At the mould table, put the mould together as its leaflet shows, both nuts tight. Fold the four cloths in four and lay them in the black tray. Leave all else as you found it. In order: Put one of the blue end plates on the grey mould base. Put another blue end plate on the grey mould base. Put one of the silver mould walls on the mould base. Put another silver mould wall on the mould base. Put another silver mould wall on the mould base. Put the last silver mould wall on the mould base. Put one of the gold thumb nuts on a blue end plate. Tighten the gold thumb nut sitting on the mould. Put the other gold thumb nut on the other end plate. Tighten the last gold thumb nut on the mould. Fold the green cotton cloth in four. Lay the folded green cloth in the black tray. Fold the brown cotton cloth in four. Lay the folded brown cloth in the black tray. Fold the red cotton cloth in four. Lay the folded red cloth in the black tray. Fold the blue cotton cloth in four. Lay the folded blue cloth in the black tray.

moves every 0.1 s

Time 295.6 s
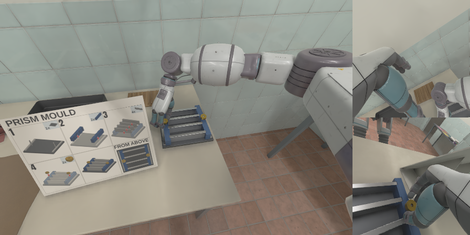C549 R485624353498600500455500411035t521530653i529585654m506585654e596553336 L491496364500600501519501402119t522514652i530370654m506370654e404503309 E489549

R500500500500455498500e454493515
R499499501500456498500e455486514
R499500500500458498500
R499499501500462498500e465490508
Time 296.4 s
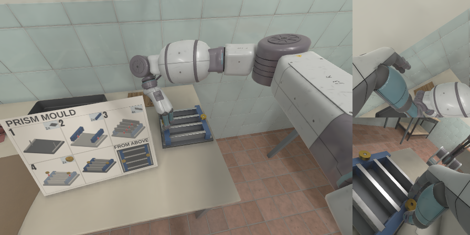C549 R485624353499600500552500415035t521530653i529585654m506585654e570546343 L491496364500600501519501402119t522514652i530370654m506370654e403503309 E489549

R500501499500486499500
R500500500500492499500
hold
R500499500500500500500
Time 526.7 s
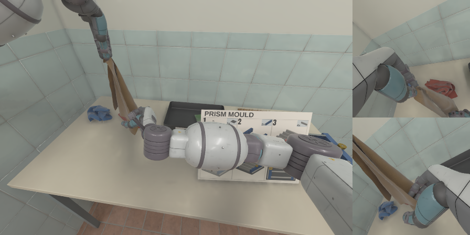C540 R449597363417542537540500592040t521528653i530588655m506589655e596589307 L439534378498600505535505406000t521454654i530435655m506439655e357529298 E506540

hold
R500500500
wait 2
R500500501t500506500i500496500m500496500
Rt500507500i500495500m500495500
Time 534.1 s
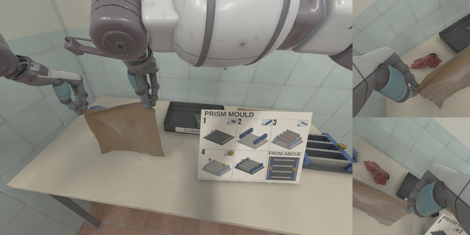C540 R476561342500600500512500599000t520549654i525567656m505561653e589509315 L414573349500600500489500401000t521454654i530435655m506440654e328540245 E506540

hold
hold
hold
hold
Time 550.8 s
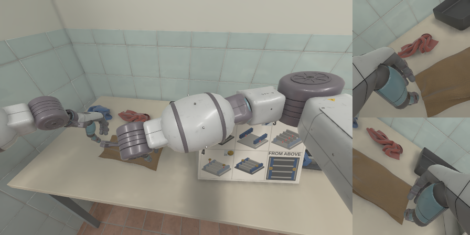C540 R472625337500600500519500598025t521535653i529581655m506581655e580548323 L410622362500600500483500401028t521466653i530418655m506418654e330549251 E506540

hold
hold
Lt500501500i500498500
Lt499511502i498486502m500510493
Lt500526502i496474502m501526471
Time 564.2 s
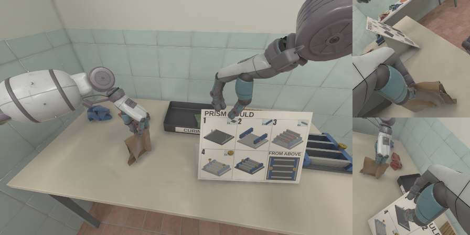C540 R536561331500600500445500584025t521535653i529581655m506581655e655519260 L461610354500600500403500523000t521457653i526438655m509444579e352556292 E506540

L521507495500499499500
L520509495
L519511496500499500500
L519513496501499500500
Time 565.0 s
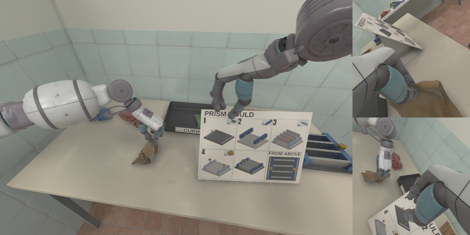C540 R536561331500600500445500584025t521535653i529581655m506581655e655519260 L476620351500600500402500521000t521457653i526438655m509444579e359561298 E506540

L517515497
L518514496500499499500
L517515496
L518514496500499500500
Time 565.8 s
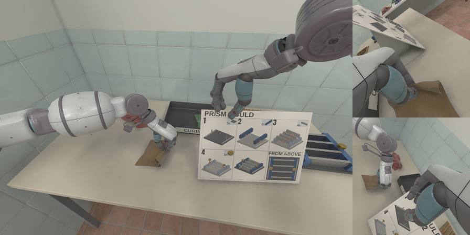C540 R536561331500600500445500584025t521535653i529581655m506581655e655519260 L490631348500600500401500516000t521457653i526438655m509444579e366567304 E506540

L511508499500497499500
L509506499500498500500
L507505499500498500500
L504503499
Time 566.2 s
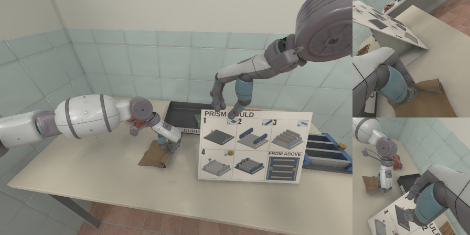C540 R536561331500600500445500584025t521535653i529581655m506581655e655519260 L494633348500600500401500512000t521457653i526438655m509444579e368568306 E506540

hold
L500500500501500500500
hold
hold
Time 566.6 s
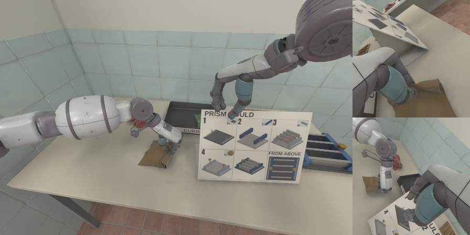C540 R536561331500600500445500584025t521535653i529581655m506581655e655519260 L494634348500600500401500512000t521457653i526438655m509444579e368569306 E506540

hold
L502500502500497500500
L504500504500494500500
L507500505500491500500
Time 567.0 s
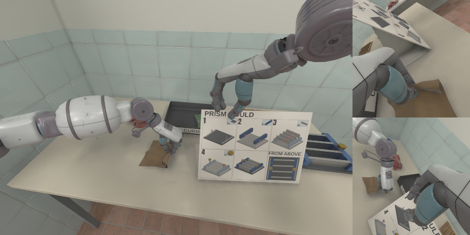C540 R536561331500600500445500584025t521535653i529581655m506581655e655519260 L495634349500600500400500506000t521457653i526438655m509444579e368569306 E506540

L508500506500490500500
L509501507500488500500e503497504
L510501508500487500500
L510500508500486500500
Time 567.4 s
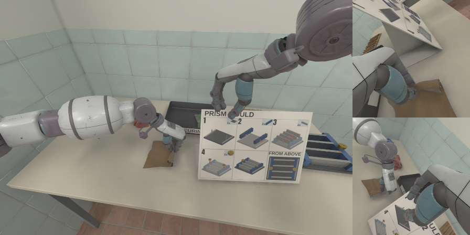C540 R536561331500600500445500584025t521535653i529581655m506581655e655519260 L499634351500600499401500489000t521457653i526438655m509444579e370568307 E506540

L510499508501486500500
L509499509501486500500
L508500510501486500500
L506499512501486500500
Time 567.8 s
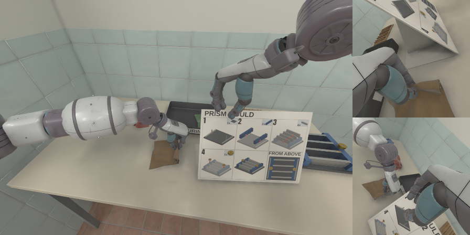C540 R536561331500600500445500584025t521535653i529581655m506581655e655519260 L503634355500600500405499470000t521456653i526438654m509444579e372568309 E506540

L505499512500487500500
L505498514501487500500
L505498514501486500500e506500504
L504497514501486500500
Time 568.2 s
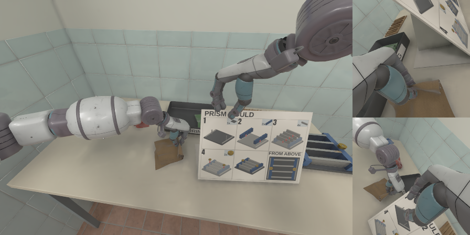C540 R536561331500600500445500584025t521535653i529581655m506581655e655519260 L505633361500600500412500452000t521456653i526438654m509444579e374570310 E506540

L504496515501486500500
L503496515500487500500
L503494516500487500500
L502492517501487500500
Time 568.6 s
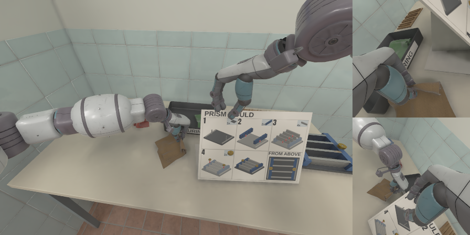C540 R536561331500600500445500584025t521535653i529581655m506581655e655519260 L506631367500600499422500437000t521456653i526438654m509444579e377570312 E506540

L502490518501487500500
L501488519501487500500
L501487519501488500500
L501489519500489501500e509494508
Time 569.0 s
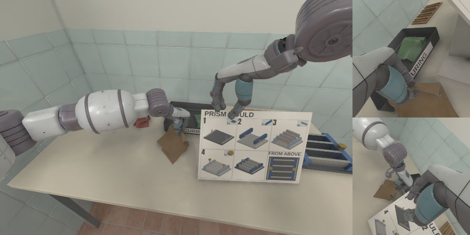C540 R536561331500600500445500584025t521535653i529581655m506581655e655519260 L506627375501600500434500425000t520456653i526438654m509444579e380570314 E506540

L501489521500491501500e510493509
L501489522501493500500e510493508
L501491521501494500500
L501491522501494500500
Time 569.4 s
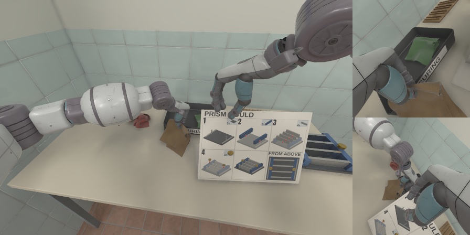C540 R536561331500600500445500584025t521535653i529581655m506581655e655519260 L507623383500600500442500418000t520456653i526438654m509444579e384568317 E506540

L501493522500494500500
L501495523500494500500
R500500500 L502497523500493500500
L502500523501492501500
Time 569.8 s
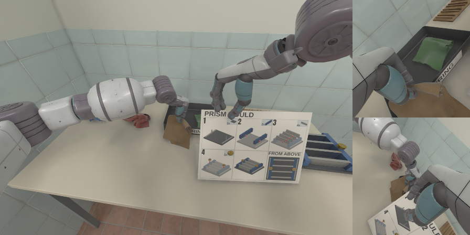C540 R536561331500600500445500584025t521535653i529581655m506581655e655519260 L507621392500600499450500413000t520456653i526438654m509444579e388568320 E506540

L502501523501491500500e514499508
L502503523501491500500
L502504523500491500500
L503505523500492501500
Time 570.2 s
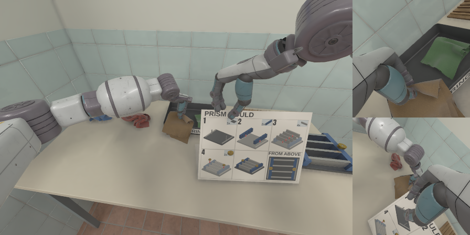C540 R536561331500600500445500584025t521535653i529581655m506581655e655519260 L508622402500600499461499408000t520456653i526438654m509444579e394568323 E506540

L502505524501492501500
L503506523501492500500
L502507522501493500500e515501506
L503508521501495500500e515501506
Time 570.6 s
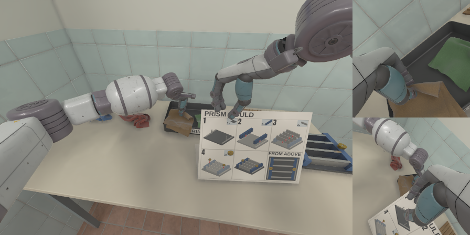C540 R536561331500600500445500584025t521535653i529581655m506581655e655519260 L509625411500600499471499404000t520456653i526438654m509444579e401569326 E506540

L502509522501495500500e515502506
L503511521501495500500
L503510521501495500500
L503509519501496500500
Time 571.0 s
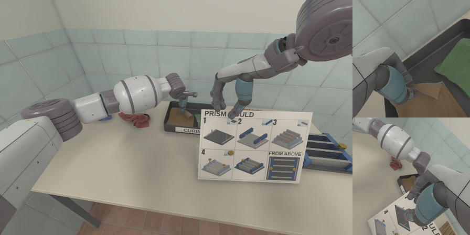C540 R536561331500600500445500584025t521535653i529581655m506581655e655519260 L511628419500600500477500403000t520456653i526438654m509444579e408570328 E506540

L502509518501496500500
L502507516501496500500
L502506513500497500500
L501505510500498500500
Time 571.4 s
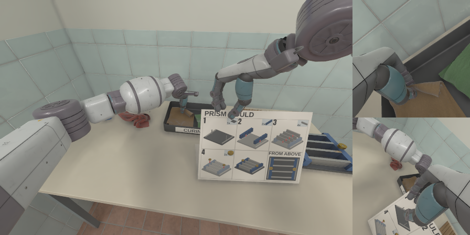C540 R536561331500600500445500584025t521535653i529581655m506581655e655519260 L511631425500600499482499402000t520456653i526438654m509444579e413571329 E506540

L501504508501498500500
hold
hold
hold
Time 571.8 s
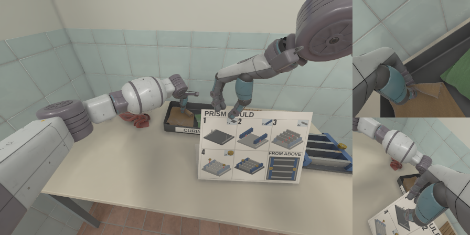C540 R536561331500600500445500584025t521535653i529581655m506581655e655519260 L512632427500600500483500401000t520456653i526438654m509444579e415572330 E506540

hold
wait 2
L500501501
L501502502
L502504502
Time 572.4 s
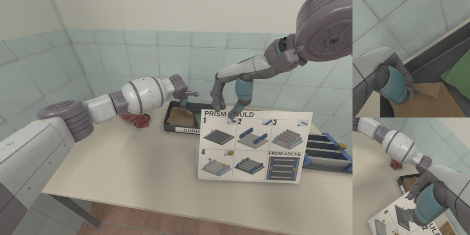C540 R536561331500600500445500584025t521535653i529581655m506581655e655519260 L512632427500600500483500401000t520456653i526438654m509444579e416572330 E506540

L503505502
L502505502e505499502
L502503502
hold
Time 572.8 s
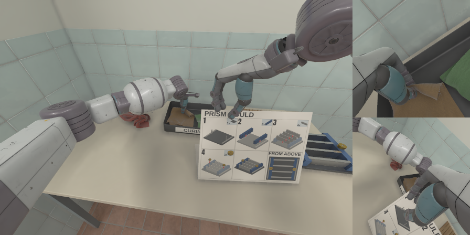C540 R536561331500600500445500584025t521535653i529581655m506581655e655519260 L513634428500600500483500401000t520456653i526438654m509444579e417572330 E506540

L500501500
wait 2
Lt504475491i504523489m500500501
L500499500t503489496i501506496m500501506
Lt502504499i498487500m500500507
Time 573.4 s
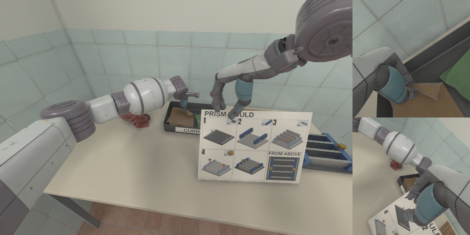C540 R536561331500600500445500584025t521535653i529581655m506581655e655519260 L513634428500600500483500401000t520456653i525437655m509444580e417572330 E506540

L500498501t501511501i498485500m500502510
Lt501514501i497480500m500501509
Lt500509501i498488500m500502505
L500499500t500503500i499495500m500500503
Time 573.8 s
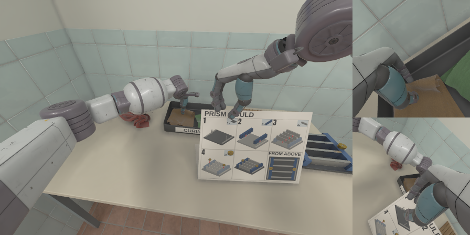C540 R536561331500600500445500584025t521535653i529581655m506581655e655519260 L512634429500600500483500401015t521467653i523417654m509446592e417572330 E506540

Lt500499500
Lt500499500
hold
hold
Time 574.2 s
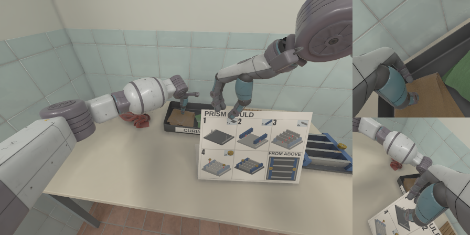C540 R536561331500600500445500584025t521535653i529581655m506581655e655519260 L512633429500600500483500401014t521466653i523417654m509446593e417572330 E506540

hold
L500495500
L500489501
L500482501
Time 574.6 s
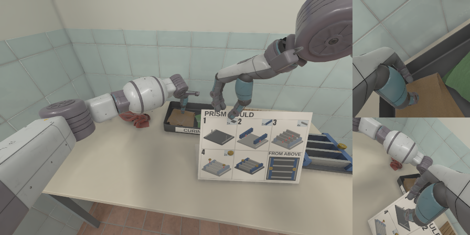C540 R536561331500600500445500584025t521535653i529581655m506581655e655519260 L512631429500600501483501401014t521466653i523417654m509446593e417571330 E506540

L499479500
L497477499
L495475499499501500500e493485502
L493476498
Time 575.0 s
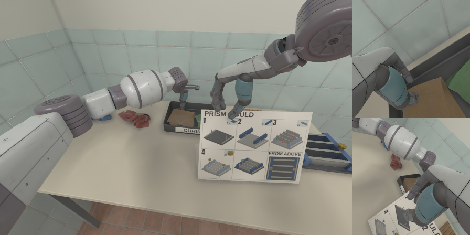C540 R536561331500600500445500584025t521535653i529581655m506581655e655519260 L512623428500600500483500402014t521466653i523417654m509446593e415567331 E506540

L492478497500502500500
L492483496
L493485496
L494488497499501500500
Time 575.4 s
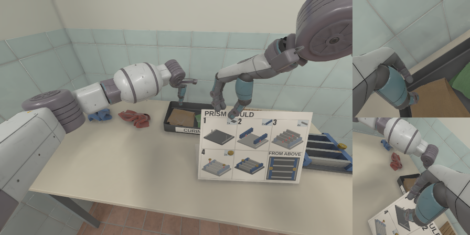C540 R536561331500600500445500584025t521535653i529581655m506581655e655519260 L508615427500600501481501402014t521466653i523417654m509446593e411564330 E506540

L496491497
hold
hold
hold
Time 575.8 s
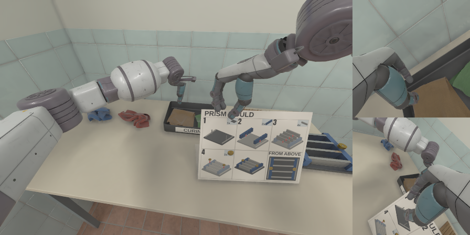C540 R536561331500600500445500584025t521535653i529581655m506581655e655519260 L507612426500600500480500402014t521466653i523417654m509446593e409563330 E506540

L496500499500497500500t500505500i499496500
L492500497501493500500
L487501495501489499500
L484502493500486498500
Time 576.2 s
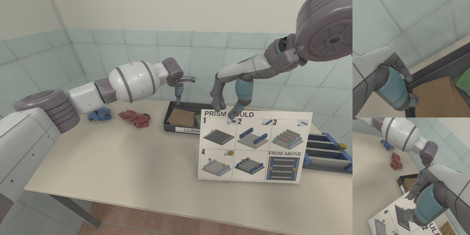C540 R536561331500600500445500584025t521535653i529581655m506581655e655519260 L504613425501600501491501400021t521471653i522413654m509446593e407563329 E506540

L481502492500484498500i500499500e489500496
L481502491500483498500
L481501492500483499500
L481503491500483499500
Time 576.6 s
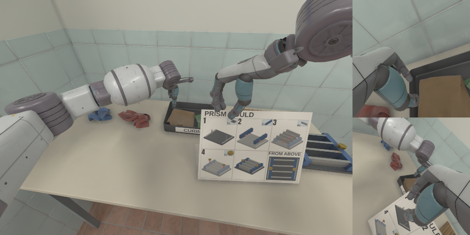C540 R536561331500600500445500584025t521535653i529581655m506581655e655519260 L496614422504600502514501401021t521471653i522413655m509446593e403564328 E506540

L482501491501483499500
L481502491501482498500
L480502492500482498500e493501497
L480502492500482499500
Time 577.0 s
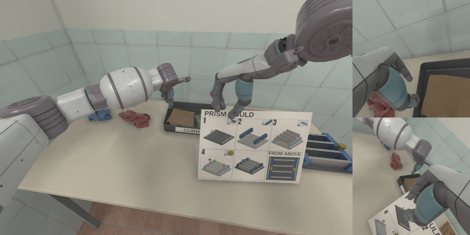C540 R536561331500600500445500584025t521535653i529581655m506581655e655519260 L488614418507600504538501408021t521471653i522413655m509446593e399566326 E506540

L481501492500483499500
L481502491500483499500
L480503491500483499500
L481503491500483499500
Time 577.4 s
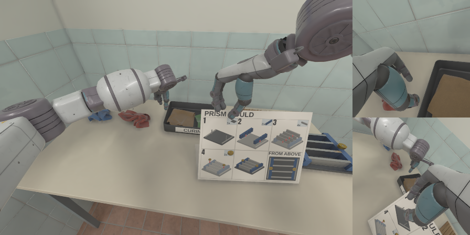C540 R536561331500600500445500584025t521535653i529581655m506581655e655519260 L480615415508599507559501419021t521471653i522413655m509446593e396568324 E506540

L482505491501482499500e497504497
L483506492502482499500e498504498
L483507491502483499500
L483508491502483499500
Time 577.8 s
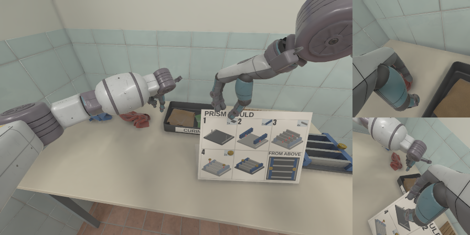C540 R536561331500600500445500584025t521535653i529581655m506581655e655519260 L473617412509599512577501436021t521471653i522413655m509446593e395570323 E506540

L483507491502483499500
L483507492502483500500
L482507492502482500500
L483507492502482499500e499506498
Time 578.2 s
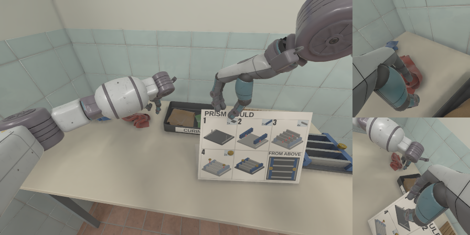C540 R536561331500600500445500584025t521535653i529581655m506581655e655519260 L466620408507598517590501457021t521471653i522413655m509446593e394574321 E506540

L483508491502483499500
L483507492502483500500
L482507491502482500500
L483508491502482499500e499505497
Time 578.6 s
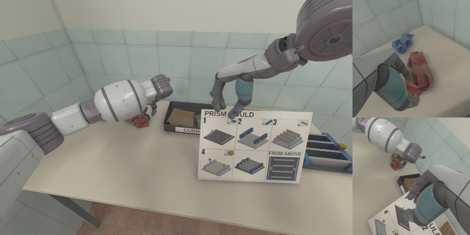C540 R536561331500600500445500584025t521535653i529581655m506581655e655519260 L459623405504598522598501480021t521471653i522413655m509446593e393577320 E506540

L484510492502483499500e497494500
L485511494502483500500e497485503
L487516494501484500500e500486505
L490518495501485500500e503491505
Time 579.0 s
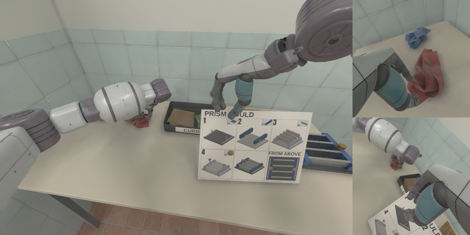C540 R536561331500600500445500584025t521535653i529581655m506581655e655519260 L453628403499597525600500503021t521471653i522413655m509446593e392574320 E506540

L493518497501487500500e506496504
L495517498500489500500e507499504
L496514499500491500500e506500503
L497511498500494500500e505502502
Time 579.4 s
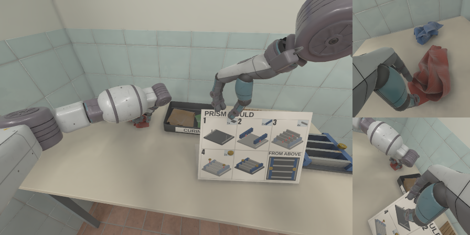C540 R536561331500600500445500584025t521535653i529581655m506581655e655519260 L451635402496597526598500518021t521471653i522413655m509446593e394573321 E506540

L498505499500497500500e503501501
Le501500501
L500501500
hold
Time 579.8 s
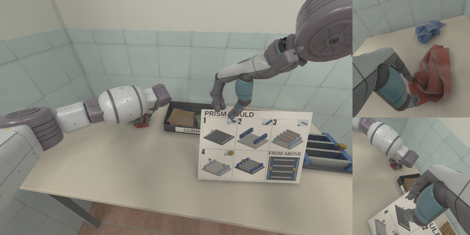C540 R536561331500600500445500584025t521535653i529581655m506581655e655519260 L450636402495597525598500519021t521471653i522413655m509446593e394573322 E506540

hold
hold
L500503500500499501500
L500506500
L500509501500500502500
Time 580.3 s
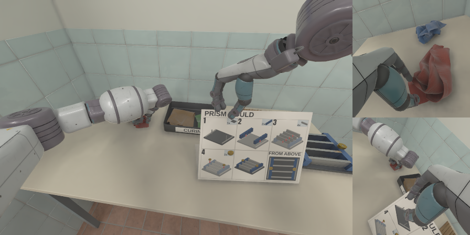C540 R536561331500600500445500584025t521535653i529581655m506581655e655519260 L450637402494597525598501520021t521471653i522413655m509446593e395574322 E506540

L500510502500500502500
L501510501
L501509500499499501500
L500507500
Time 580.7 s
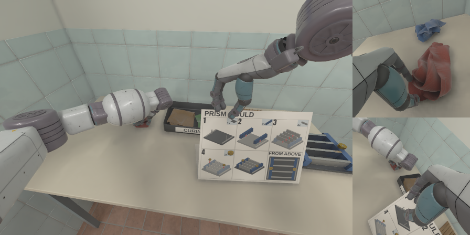C540 R536561331500600500445500584025t521535653i529581655m506581655e655519260 L450640402492597525598503520021t521471653i522413654m509446593e397575322 E506540

L499506501500500501500
hold
L499505500500500501500
hold
hold
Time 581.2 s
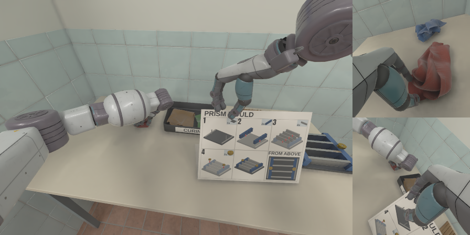C540 R536561331500600500445500584025t521535653i529581655m506581655e655519260 L450641402492596525598503521021t522471653i522413654m509446593e397576323 E506540

L499504501t500498500i500502500
Lt500496500i500504500
hold
Li500504500
Lt499497500i500504500
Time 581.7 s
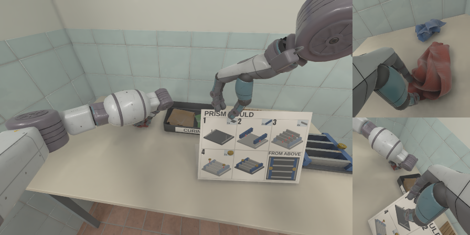C540 R536561331500600500445500584025t521535653i529581655m506581655e655519260 L450641403492596525598503521016t522468653i523416655m509446593e397576322 E506540

Li500504500
Lt499497500i500504500
Lt499497500i500504500
Lt499497500i500504500
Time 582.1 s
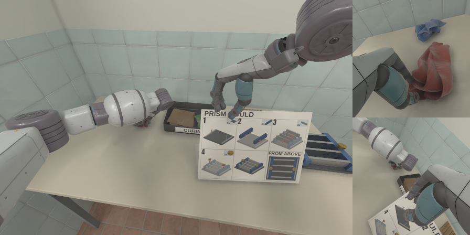C540 R536561331500600500445500584025t521535653i529581655m506581655e655519260 L450641403492596525598503521012t522466653i523421655m509446593e398576323 E506540

Lt499497500i501505500
Lt499497500i501505500
Lt499496500i501505500
Li500505500
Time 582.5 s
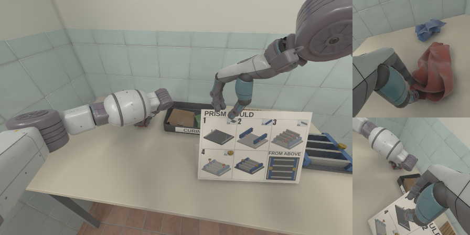C540 R536561331500600500445500584025t521535653i529581655m506581655e655519260 L450641403491596525598503521006t523462653i524426655m509446593e398576323 E506540

Lt499496500i500505500
Lt499496500i501505500
Lt499496500i501505500
L499503500t499496500i501505500
